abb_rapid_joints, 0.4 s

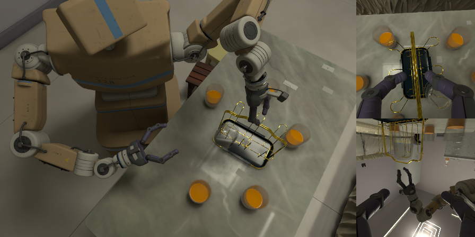R joints 90 12 -90 84 1 36 -20, 405 160 187, -29 95 14, -96 -29 1, 88, tips 0 -53 146, 0 52 146. L joints 27 139 19 126 -74 26 -84, 387 471 253, 29 31 -90, 72 -69 0, 30, tips 0 24 146, 0 -23 146. Torso joints 46. Camera 677 167 906, -43 4 -90, 11 99 -1
T_ROB_R: MoveAbsJ [90.3,11.5,-89.8,83.8,1.4,36.5,-19.7], vmax, fine, tool0;
T_ROB_R: g_MoveTo 88.1;
T_ROB_R: Set_thumb [0.0,-52.7,145.8];
T_ROB_R: Set_index [0.0,52.0,146.4];
T_ROB_L: MoveAbsJ [27.0,139.5,18.8,125.7,-74.5,26.5,-84.5], vmax, fine, tool0;
T_ROB_L: g_MoveTo 29.9;
T_ROB_L: Set_thumb [0.0,23.6,145.9];
T_ROB_L: Set_index [0.0,-22.9,146.3];
Set_torso [45.8];

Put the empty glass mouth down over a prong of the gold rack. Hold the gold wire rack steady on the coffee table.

T_ROB_R: MoveAbsJ [90.3,11.5,-89.8,83.8,1.4,36.4,-19.6], vmax, fine, tool0;
T_ROB_R: g_MoveTo 88.3;
T_ROB_R: Set_thumb [0.0,-52.6,145.8];
T_ROB_R: Set_index [0.0,52.5,146.3];
T_ROB_L: MoveAbsJ [30.5,145.6,21.0,119.1,-77.7,36.1,-90.4], vmax, fine, tool0;
T_ROB_L: Set_index [0.0,-22.8,146.3];
